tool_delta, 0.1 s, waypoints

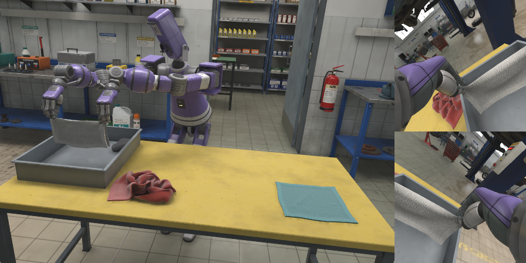R -616 420 1308, -2 98 -17, -12 -17 -98, 0, tips 16 43 123, 20 59 126, 4 55 124, -13 51 122. L -393 423 1281, -2 99 -17, 11 17 98, 0, tips 14 -39 125, 21 -53 126, 4 -51 125, -13 -47 122. Base. Camera 1453, 2 33 94, 100 -5 0

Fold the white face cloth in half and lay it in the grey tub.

R500517586500500500500t502523489i500482492m500494497r500500500 L499486584500500500500t505469485i498521491m501507496r500500500 B500501500
